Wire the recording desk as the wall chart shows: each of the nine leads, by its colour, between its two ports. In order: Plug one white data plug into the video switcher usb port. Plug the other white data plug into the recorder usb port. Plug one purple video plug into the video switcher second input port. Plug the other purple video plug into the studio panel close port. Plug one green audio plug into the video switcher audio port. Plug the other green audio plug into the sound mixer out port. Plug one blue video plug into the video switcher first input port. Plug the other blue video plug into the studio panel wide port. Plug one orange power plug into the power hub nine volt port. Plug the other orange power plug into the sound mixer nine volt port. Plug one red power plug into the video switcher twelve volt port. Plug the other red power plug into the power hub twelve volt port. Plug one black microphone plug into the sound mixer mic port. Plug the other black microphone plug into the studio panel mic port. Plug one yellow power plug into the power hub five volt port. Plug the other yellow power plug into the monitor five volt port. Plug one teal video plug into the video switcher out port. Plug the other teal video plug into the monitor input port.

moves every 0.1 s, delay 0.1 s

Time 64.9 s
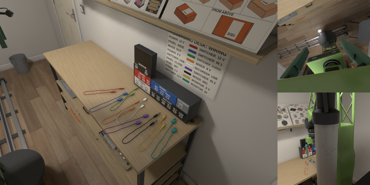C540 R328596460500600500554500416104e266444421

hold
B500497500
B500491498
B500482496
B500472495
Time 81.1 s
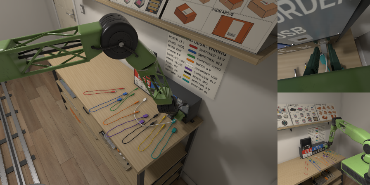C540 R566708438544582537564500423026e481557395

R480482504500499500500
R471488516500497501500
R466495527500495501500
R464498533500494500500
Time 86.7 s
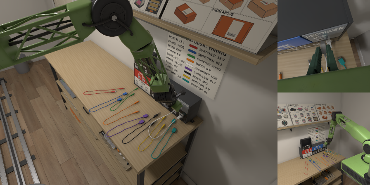C540 R560690439544582536564500423016e477539396

R500500501
R501500503
R503500505
R505500505
R506500505
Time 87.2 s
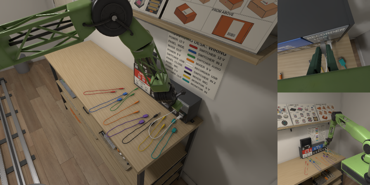C540 R561690440544582536564500423016e477540397

R506500505
R507500506
R508500506
R508500506
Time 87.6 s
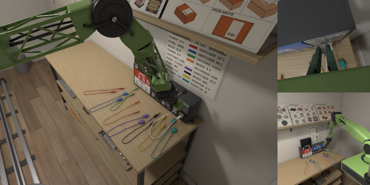C540 R563690441544583536564500423016e477541397

R506500505
hold
R503500503
R501500500
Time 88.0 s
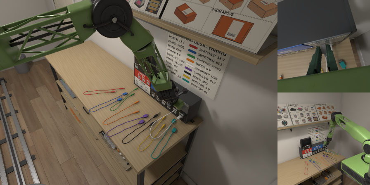C540 R563690441543583535564500423016e477541398

R500500500
hold
hold
R500500501501500500510
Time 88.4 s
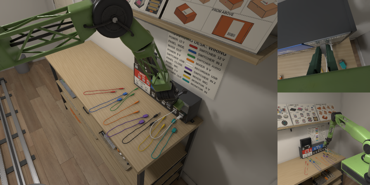C540 R563690441544582536564500423016e477541397

hold
hold
hold
R499498499
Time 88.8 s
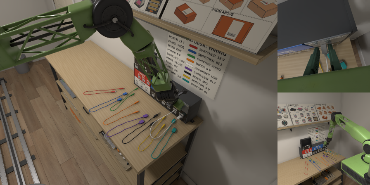C540 R563690442544582537564500423026e477541397

R492490496
R484482493
R476485493
R470495494500501500500
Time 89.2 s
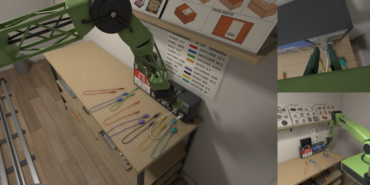C540 R559685439545582537563500423026e475532396

R465503495500502500504
R459509495500503500500
R455515494500503499500
R455518493501503499500
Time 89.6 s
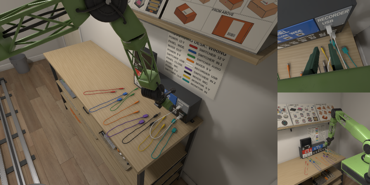C540 R542687437546581535561500421030e473528400

R455518493501503500500
R455518493501502500500
R455519493500502499500
R456520493500503499500
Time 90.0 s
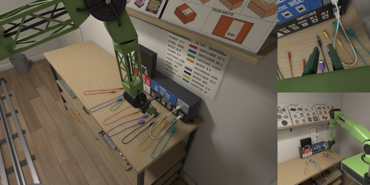C540 R521695433549580535558500418030e472531404

R461520495501503500500
R472520497
R484517499500501500500
R494509500
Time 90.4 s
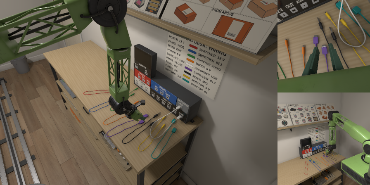C540 R506704431550580534555501416030e472539409

R499502500
hold
hold
R502506501
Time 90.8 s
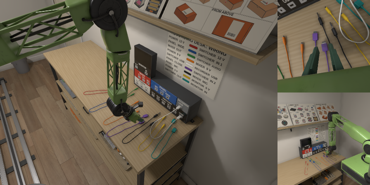C540 R506705431551580533554500416030e472539409

R503511501
R503514502
R502514501
R501512501
